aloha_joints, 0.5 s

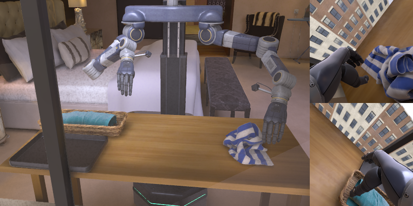R joints 61 52 -82 131 28 -87 41, 434 -157 193, 18 0 -98, 97 18 17, 96, tips 15 -12 123, 21 105 124, 4 106 126, -13 106 122, -28 104 103. L joints 60 81 -101 52 116 -43 -44, 612 433 86, 4 -1 -100, -92 38 -4, 39, tips 15 -20 124, 21 -74 125, 4 -74 125, -13 -74 121, -27 -76 109. Torso joints 570. Base. Camera 1648 150 617, -92 -14 -36, -15 99 -1
[1.046, 1.408, -1.768, 0.910, 2.026, -0.748, -0.767, 0.41, 0.015, -0.020, 0.124, 0.021, -0.074, 0.125, 0.004, -0.074, 0.125, -0.013, -0.074, 0.121, -0.027, -0.076, 0.109, 1.067, 0.902, -1.428, 2.293, 0.488, -1.511, 0.709, 1.00, 0.015, -0.012, 0.123, 0.021, 0.105, 0.124, 0.004, 0.106, 0.126, -0.013, 0.106, 0.122, -0.028, 0.104, 0.103, 0.570, 0.000, 0.000, 0.000]

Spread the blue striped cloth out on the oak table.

[0.898, 1.351, -1.726, 0.710, 2.030, -0.782, -0.837, 0.41, 0.015, -0.019, 0.124, 0.021, -0.074, 0.125, 0.004, -0.074, 0.125, -0.013, -0.074, 0.121, -0.027, -0.076, 0.109, 1.068, 0.901, -1.428, 2.294, 0.488, -1.512, 0.709, 1.00, 0.015, -0.012, 0.124, 0.021, 0.105, 0.124, 0.004, 0.106, 0.126, -0.013, 0.106, 0.122, -0.027, 0.104, 0.102, 0.570, 0.000, 0.000, 0.000]
